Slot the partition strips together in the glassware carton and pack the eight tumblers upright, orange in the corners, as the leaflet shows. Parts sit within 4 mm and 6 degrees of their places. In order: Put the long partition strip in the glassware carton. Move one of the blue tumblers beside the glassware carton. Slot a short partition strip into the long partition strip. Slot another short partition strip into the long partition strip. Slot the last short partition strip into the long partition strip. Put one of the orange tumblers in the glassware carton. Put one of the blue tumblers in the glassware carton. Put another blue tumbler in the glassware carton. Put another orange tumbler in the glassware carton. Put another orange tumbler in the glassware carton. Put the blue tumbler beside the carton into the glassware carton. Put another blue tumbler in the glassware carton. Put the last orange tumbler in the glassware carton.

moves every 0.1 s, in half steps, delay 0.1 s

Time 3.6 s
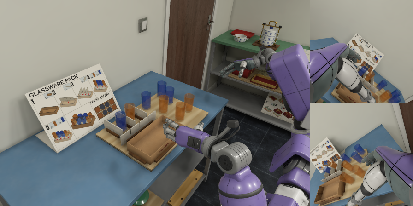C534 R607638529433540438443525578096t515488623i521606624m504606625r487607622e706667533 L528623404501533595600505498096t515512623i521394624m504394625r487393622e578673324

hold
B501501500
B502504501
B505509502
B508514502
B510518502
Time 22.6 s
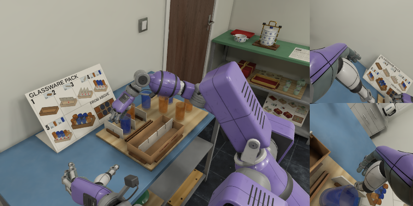C534 R463668467473594521438500422023t514528625i524566626m506566625r490540566e559643480 L462623356494533594600505505096t515512623i521394624m504394625r487393622e517673280

hold
hold
R500474500500504500500t501497500i500503500m500503500e500480496
R500444502500506500500t501491500i500509500m500509500e496462488
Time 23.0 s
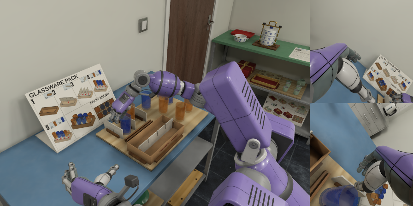C534 R463666467474594522437500422024t515527625i524567626m506566625r490540566e559641479 L462623356494533594600505505096t515512623i521394624m504394625r487393622e517673280

R502418502500508500500t500486500i500514500m500514500e494452480
R504404506500510502500t500483500i500517500m500517500e496446478
R510400518500510502500t500485500i500514500m500515500
R518414530502510500500
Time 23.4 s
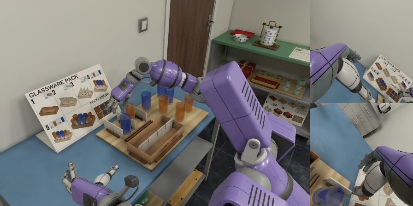C534 R464646469474594523432499426060t515510625i524585626m506585625r490540566e558630475 L462623356494533594600505505096t515512623i521394624m504394625r487393622e517673280

R522482538502512500500
R522550540500512500500
R516592532500512500500
R508604516500510500500e532548544
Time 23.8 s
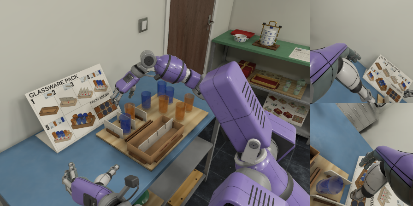C534 R469650477476594526427500432069t515505625i524588626m506589625r490540566e562631479 L462623356494533594600505505096t515512623i521394624m504394625r487393622e517673280

R502586502500508500500
R502564500500506500500
R502536500
hold
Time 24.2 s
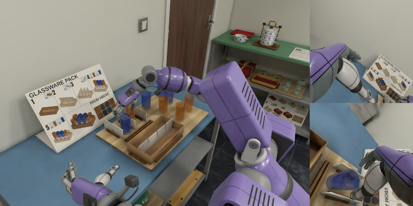C534 R469667478478594527423500436069t515505625i524588626m506589625r490540566e567641486 L462623356494533594600505505096t515512623i521394624m504394625r487393622e517673280

hold
hold
R498524500t500502500i500499500m500497500
R498546500t500504500i500497500m500495500
R500548502t500504500
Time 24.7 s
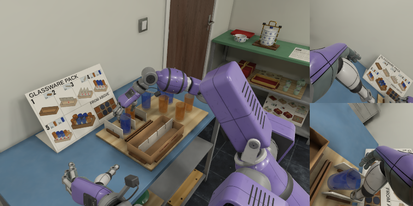C534 R469671477478594527423500436067t515506625i524588626m506588625r490540566e568643487 L462623355494533594600505505096t515512623i521394624m504394625r487393622e517673280

R500532500t500504500i500497500m500495500
R500518500t500504500i500497500m500495500
Rt500504500i500497500m500495500
Rt500504500i500496500m500495500
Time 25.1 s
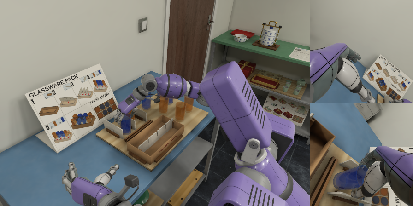C534 R469677478478594527423500436058t515510625i524584626m506582625r490540566e568646488 L462623356494533594600505505096t515512623i521394624m504394625r487393622e517673280

Rt500504500i500496500m500495500
Rt500499500i500496500m500495500
Ri500495500m501500500
Ri500495500
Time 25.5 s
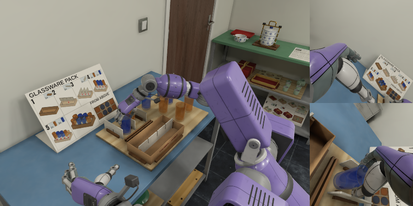C534 R469677478478594527423500436052t515512625i524580626m506578626r490540566e568646488 L462623356494533594600505505096t515512623i521394624m504394625r487393622e517673280

Ri500499500m500499500
Rt500507499i500498499m500496499r500500499
Rt500513499i499495499m500493499r500500497
Rt501516498i499493499m500492498
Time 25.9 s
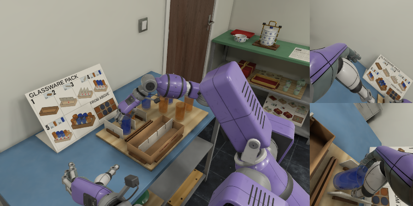C534 R469677478478594527423500436051t515511624i524578625m506577625r490540566e568646488 L462623356494533594600505505096t515512623i521394624m504394625r487393622e517673280

Rr500500497
Rt501515498i499491499m500491498r500500497
hold
Rr500500497
